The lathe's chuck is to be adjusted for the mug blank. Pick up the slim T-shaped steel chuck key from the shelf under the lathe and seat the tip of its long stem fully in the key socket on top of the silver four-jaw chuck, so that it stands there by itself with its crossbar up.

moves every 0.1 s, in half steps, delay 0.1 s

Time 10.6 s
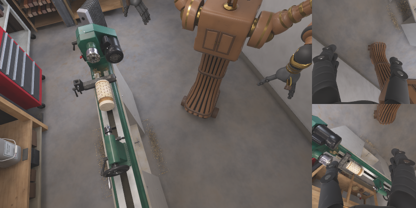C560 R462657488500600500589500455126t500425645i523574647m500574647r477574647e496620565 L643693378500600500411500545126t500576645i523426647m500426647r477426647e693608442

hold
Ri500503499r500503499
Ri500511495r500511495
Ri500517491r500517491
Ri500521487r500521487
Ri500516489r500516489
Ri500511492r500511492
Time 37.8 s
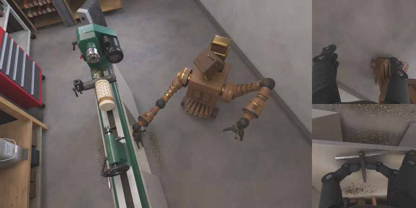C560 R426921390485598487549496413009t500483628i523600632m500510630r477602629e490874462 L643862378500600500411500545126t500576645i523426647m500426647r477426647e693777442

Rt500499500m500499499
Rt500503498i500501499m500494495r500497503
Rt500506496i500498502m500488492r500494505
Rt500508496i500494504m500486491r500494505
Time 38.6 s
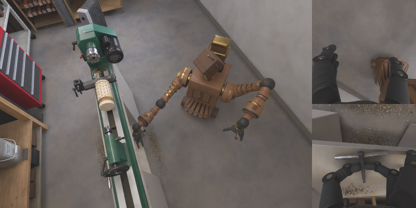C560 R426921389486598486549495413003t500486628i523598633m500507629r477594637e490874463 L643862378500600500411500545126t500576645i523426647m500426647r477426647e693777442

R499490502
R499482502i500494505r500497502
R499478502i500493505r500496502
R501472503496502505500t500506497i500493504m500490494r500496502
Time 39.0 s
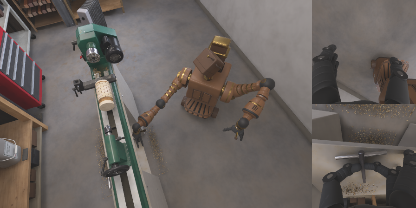C560 R426920390486598487549495413003t500486628i523594636m500507630r477589640e489874462 L643862378500600500411500545126t500576645i523426647m500426647r477426647e693777442

R504468506492504510500t500504498i500494504m500493496r500497502
R511466511489504513500t500505497i500493504m500492495r500496502
R515460517486506514500t500506497i500494504m500490494
R522460526485508516500t500507496i500496502m500488492r500499501
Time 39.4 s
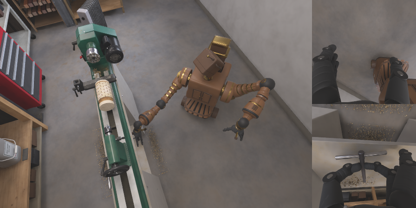C560 R427913391479596481547493412004t500486628i523586641m500507630r477585642e490883466 L643862378500600500411500545126t500576645i523426647m500426647r477426647e693777442

R527462530485508516500t500508495m500487491r500498501
R532462534483506517500t500509494m500485490r500499500
R536460540479508520500t500510494i500499500m500484490r500502499
R540460546479510522500t500510495i500498501r500500499
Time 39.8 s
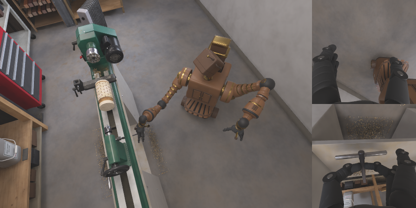C560 R433904397466589471544488411003t500486628i523582644m500507630r477581644e492898474 L643862378500600500411500545126t500576645i523426647m500426647r477426647e693777442

R543462549479510522500i500497501r500499500
R545464550478510524500i500497501r500499500
R547466550478510524500r500497501
R543468549479510522500
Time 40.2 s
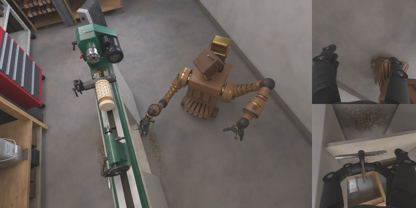C560 R442896408449576460540480411003t500486629i523579645m500507631r477581644e496912486 L643862378500600500411500545126t500576645i523426647m500426647r477426647e693777442

R535474541482508519500
R528482532486506514500
R518488520492504510500
R509492510496502505500
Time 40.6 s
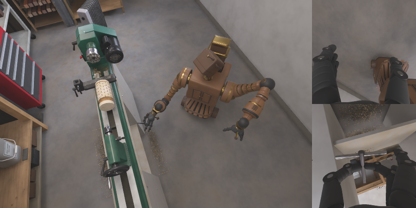C560 R450890417437562453538472412003t500486629i523578645m500507631r477579645e500921496 L643862378500600500411500545126t500576645i523426647m500426647r477426647e693777442

hold
R501498503
hold
hold
L500498500
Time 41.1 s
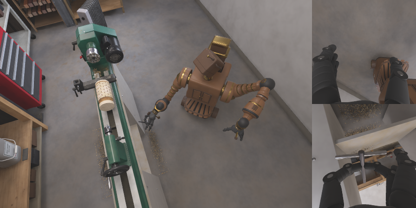C560 R451889418435560453538471412003t500486629i523578645m500507631r477579645e501922497 L643862378500600500411500545126t500576645i523426647m500426647r477426647e693777442

R500494500 L500494500
R500488500e503490499 L500488500e500488500
R500480500e504480501 L500480500e501480498
R500474500e504474501 L502474501e501472498
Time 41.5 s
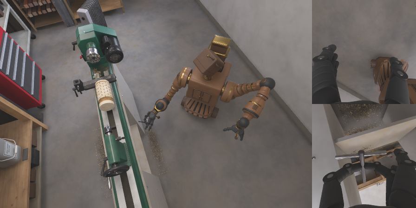C560 R451887418435560453538471412003t500486629i523578645m500507631r477579645e501921496 L643860378500600500411500545126t500576645i523426647m500426647r477426647e693776442

R500468500e502470501 L501470503e501468498
R500462500e502464501 L499464502e500462500
R499456502e501460498 L500456500e499458502
R499450502e498456495 L500450500e499458504
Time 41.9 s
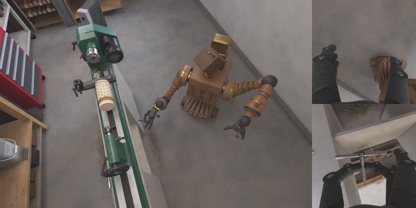C560 R451880418435560453538471412003t500486629i523578645m500507631r477579645e502914497 L643853378500600500411500545126t500576645i523426647m500426647r477426647e693769442

R502450501e498456493 L500450500e499458504
R502454501e501458496 L500454500e499458502
R500456500e501458498 L500458500e500458500
R500456500e500458500 L500458500e500460500
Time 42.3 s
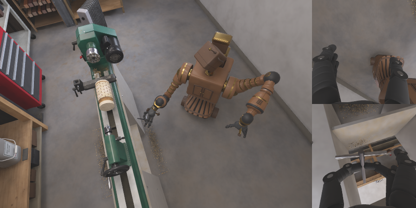C560 R451869418435560453538471412003t500486629i523578645m500507631r477579645e501904496 L643842378500600500411500545126t500576645i523426647m500426647r477426647e693759443

R500458500e500460500 L502460501e500460500
R500458500e501460498 L502460501e500460500
R500460500e502462501 L500460500e500460500
R499458502e502460501 L499458502e500460500
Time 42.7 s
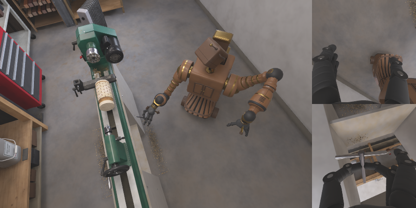C560 R451860418435560453538471412003t500486629i523578645m500507631r477579645e501895496 L643833378500600500411500545126t500576645i523426647m500426647r477426647e693750443

R499460502e502460501 L499460502e500460500
R500456500e501460498 L500458500e500460500
R500458500e503462499 L500460500e500460500
R502460501e502462501 L500462500e501460498
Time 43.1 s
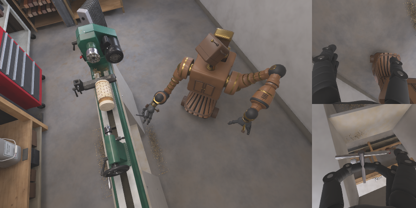C560 R451851418435559453538471412003t500486629i523578645m500507631r477579645e501886496 L643824378500600500411500545126t500576645i523426647m500426647r477426647e693741443

R502462501e504462501 L502462501e501460498
R500458500e502460501 L502458501e502460501
R500456500e500460500 L500458500e500460500
R499458502e500460500 L500458500e500460500
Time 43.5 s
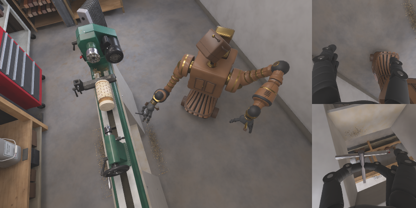C560 R451842418435560453538471412003t500486629i523578645m500507631r477579645e501877496 L643815378500600500411500545126t500576645i523426647m500426647r477426647e693732443

R499460502e502462501 L500460500e500460500
R500460500e502462501 L500462500e500460500
R500456500e503460499 L499458502e500460500
R500458500e503460499 L499458502e500460500
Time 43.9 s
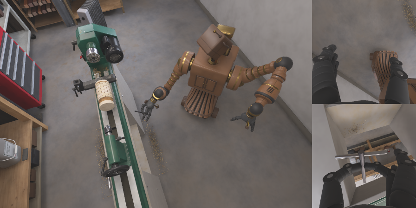C560 R451832418435560453538471412003t500486629i523578645m500507631r477579645e501866496 L643805378500600500411500545126t500576645i523426647m500426647r477426647e693721443

R502458501e503460499 L502458501e500460500
R502460501e502462501 L502460501e501460498
R500458500e500460500 L500458500e500460500
R499460502e502462501 L500460500e500460500
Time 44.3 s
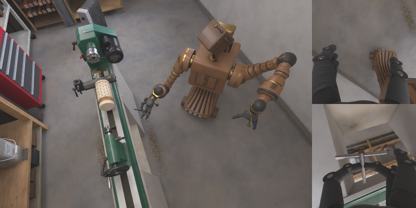C560 R451824418435560453538471412003t500486629i523578645m500507631r477579645e501859496 L643797378500600500411500545126t500576645i523426647m500426647r477426647e693714443

R499460502e502462501 L500460500e500460500
R500458500e502460501 L500460500e500460500
R500456500e501458498 L500458500e500458500
R500458500e502460501 L501460503e500460500
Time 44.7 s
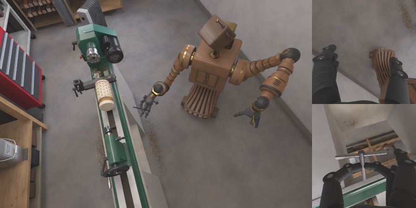C560 R451815418435560453538471412003t500486629i523578645m500507631r477579645e501850496 L643788377500600500411500545126t500576645i523426647m500426647r477426647e693705443

R500458500e502460501 L501460503e502460501
R502456501e502460501 L500458500e500458500
R501456503e502460501 L500458500e500458500
R499458502e502460501 L500458500e500460500
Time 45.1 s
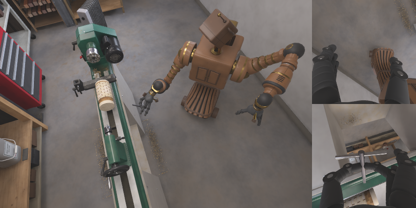C560 R451805418435559453538471412003t500486629i523578645m500507631r477579645e501839496 L643778378500600500411500545126t500576645i523426647m500426647r477426647e693694443

R500458500e501460498 L500458500e500460500
R500460500e502462501 L500460500e500460500
R500466500e505464504 L502466501e501462496
R500474500e506470507 L502474501e504466495
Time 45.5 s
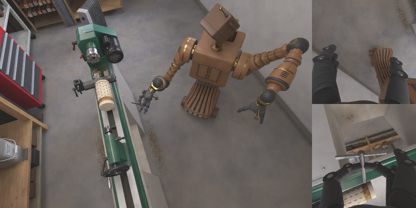C560 R451798418435560453538471412003t500486629i523578645m500507631r477579645e501832496 L643771378500600500411500545126t500576645i523426647m500426647r477426647e693687443

R502480501e505480504 L500482500e501476496
R501488503e502490501 L500488500e500488500
Re500496500 Le499496502
R500496500
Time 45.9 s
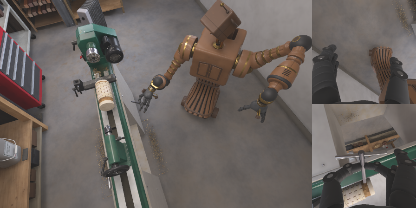C560 R451794418435560453538471412003t500486629i523578645m500507631r477579645e502827497 L643767378500600500411500545126t500576645i523426647m500426647r477426647e693682442

hold
R500496500
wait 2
R497490503495504502500
R492480503490508503500
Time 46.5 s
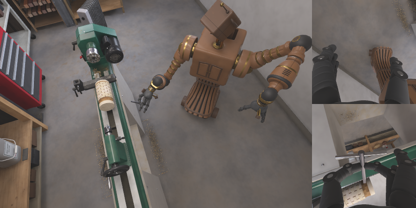C560 R451794418435559453537471412003t500486629i523578645m500507631r477579645e501827497 L643767378500600500411500545126t500576645i523426647m500426647r477426647e693682442

R488468504486510503500
R481458505481514505500
R475450510474518505500
R472442511470520506500
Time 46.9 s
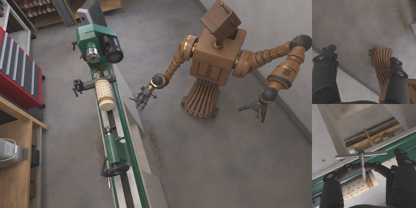C560 R447787419428551452530461413003t500486629i523578645m500507631r477579645e500826497 L643767378500600500411500545126t500576645i523426647m500426647r477426647e693682442

R472438511469520507500 L499498502
R472440513469520507500
R471440515469520507500
R470440516469520507500
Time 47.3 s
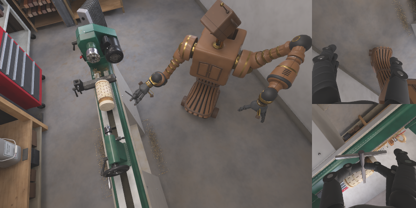C560 R440773422419536454519442421003t500486629i523578645m500507631r477579645e496823497 L643767378500600500411500545126t500576645i523426647m500426647r477426647e693682442

R469442518469520507500
R469442518469520507500
R469440518467520507500
R471440521467518507500
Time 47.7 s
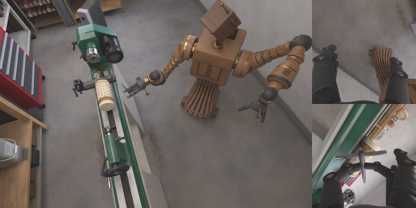C560 R433760426411522460511425434003t500486629i523578645m500507631r477579645e492819496 L643767378500600500411500545126t500576645i523426647m500426647r477426647e693682442

R470442523469518507500
R469442525469518507500
R469442525467518509500
R467444524469518509500
